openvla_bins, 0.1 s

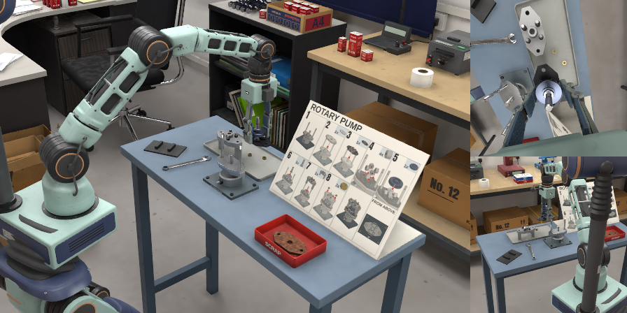R 69 -72 1859, -2 87 50, 78 -30 55, 58. Base. Camera 981, 2 -87 -49

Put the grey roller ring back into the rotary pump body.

124 118 117 128 128 128 85 128 128 128
